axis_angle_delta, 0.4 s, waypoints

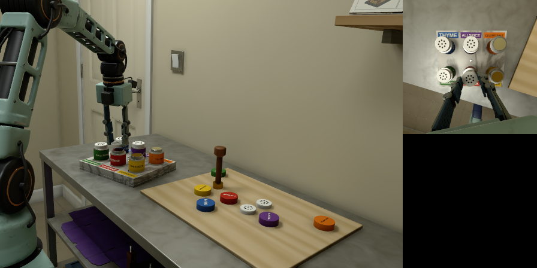R 440 321 123, 9 6 -99, 55 -84 0, 42. Base. Camera -78 -723 450, 62 74 -25, 77 -63 5

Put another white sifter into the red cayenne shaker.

position: 0.2 0.1 -1.1; gripper: 2.8
